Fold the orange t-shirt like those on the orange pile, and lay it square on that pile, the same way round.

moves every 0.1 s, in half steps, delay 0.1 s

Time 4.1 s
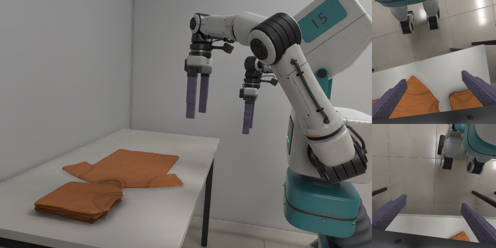C511 R568557534500600500469500405128e632490573 L512534468500600500469500405128e546481403

hold
B500500497
B501500490
B503500481
B504500471
L500500502 B505500461
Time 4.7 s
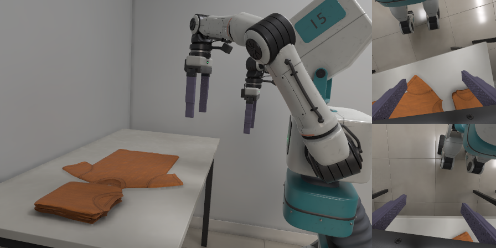C511 R571557536500600500465500406128e635490573 L511534472500600500465500406128e544481405

R502500502 B506500453
L500500502 B507499445
B508499439
L500500502 B509500433
B509500428
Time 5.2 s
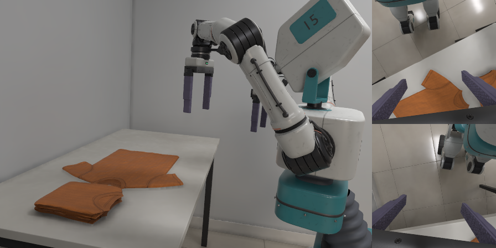C511 R585557546500600500447500415128e654491570 L514534496500600500447500415128e532481422

B510499424
B510499421
B510499420
B510499420
B510499421
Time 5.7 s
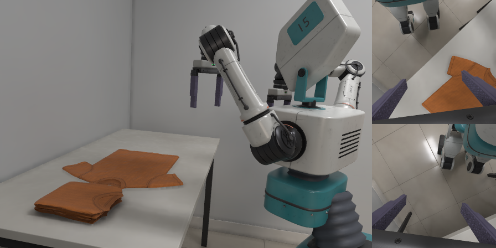C511 R607557555500600500424500435128e680491558 L525534528500600500425500434128e521481452

B510500423
B509500427
B509499432
B508499438
B507500444
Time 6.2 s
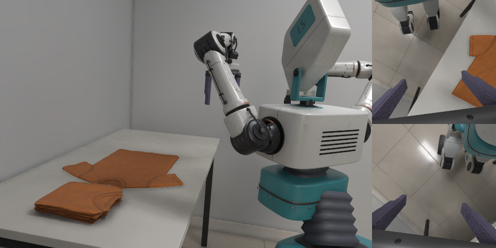C511 R630557558500600500409500458128e702491540 L544534554500600500409500458128e519481482

B506500451
B505500460
B504500469
B503500479
R498500500 L498500498 B502500488
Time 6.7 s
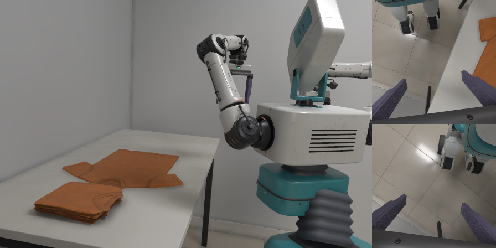C511 R643557556500600500404500473128e712491526 L557534566500600500404500473128e522481501

R498500500 B501500498
B502500508
B505500517
B508500525
R498500502 L498502500 B511500534
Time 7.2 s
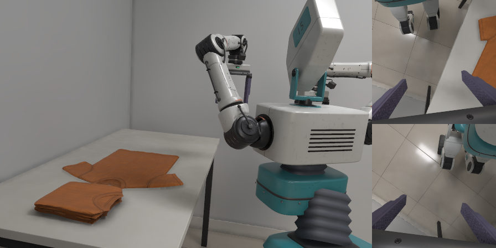C511 R641557558500600500404500471128e711490528 L555534567500600500404500471128e521481502

R498500500 L498500498 B514500543
B517501550
B519501557
L498500500 B521501563
R498500500 B522501568
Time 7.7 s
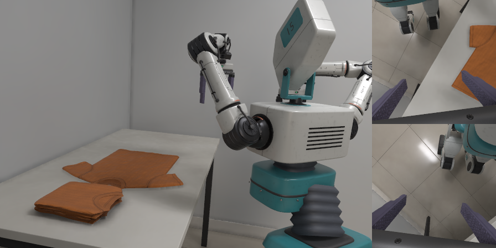C511 R621557571500600500411500454128e697490552 L534534563500600500411500453128e514481493

B523502573
B525502577
B526502579
B526502580
B526502581
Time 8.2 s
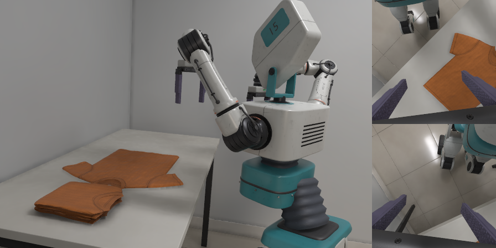C511 R586557582500600500428500430128e665490585 L505534550500600500428500430128e506481478

L500500498 B526502581
B525502579
B525502576
B524502572
B522501568
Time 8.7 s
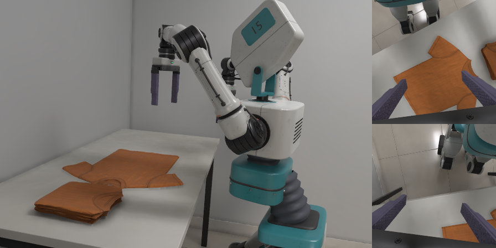C511 R548557583500600500452500412128e622490609 L480534528500600500452500412128e502481460

B520501563
B518501556
B516501549
L500500502 B513500541
R502500502 B510500533
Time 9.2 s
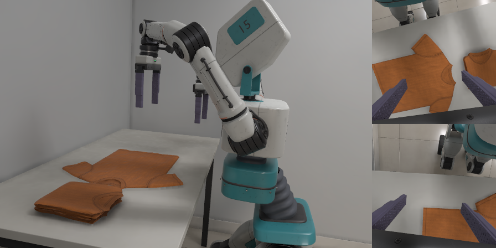C511 R521557577500600500472500404128e586490618 L467534508500600500472500404128e503481445

B508500524
B505500516
L500500502
hold
hold
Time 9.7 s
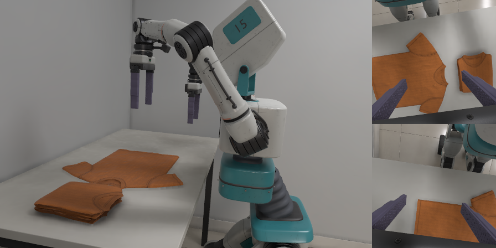C511 R514557574500600500479500402128e573490620 L464534502500600500479500402128e505481441

hold
R500500500
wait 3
R498500500500502500500
R497498505498506502500
R496494509497512503500
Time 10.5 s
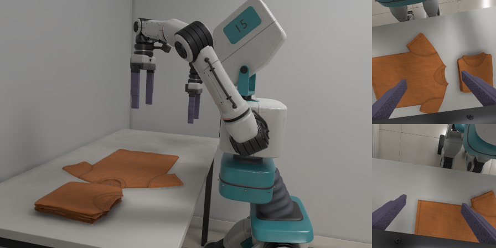C511 R514557574500600500478500402128e573490620 L464534503500600500479500402128e505481441

R493490516495520505500
R490486521495528505500
R488486527493536506500
R487484534490542508500
R486482540488548509500
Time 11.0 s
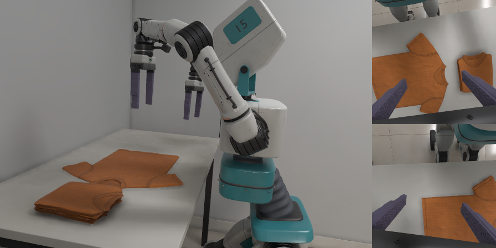C511 R512554579495600495457494410128e578493622 L464534503500600500479500402128e505481441

R485480544485552507500e536522515
R484480549481558508500
R485482552479564507500
R488484558475568506500
R489488560470570503500
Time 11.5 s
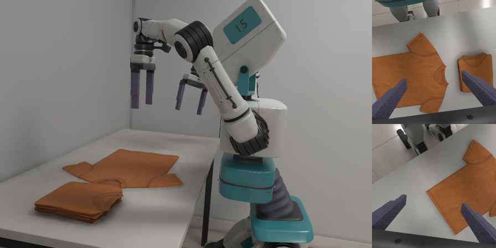C511 R507549591482597485419477446128e587501628 L464534503500600500479500402128e505481441

R489492562466572501500
R489498562463572498500e527556521
R489506560460574494500e520556518
R484514557457574489500e511562520
R481522551452572486500e501570522
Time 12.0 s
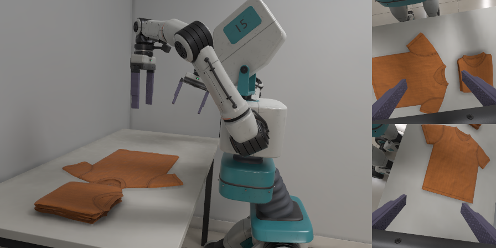C511 R504548608467589470406472518128e595517634 L464534503500600500479500402128e505481441

R477528544449568483500e492568520
R473534535448566477500e482566518
R465540526446564471500e471568519
R458542515448558466500e461566517
R451544502451554464500e450562513
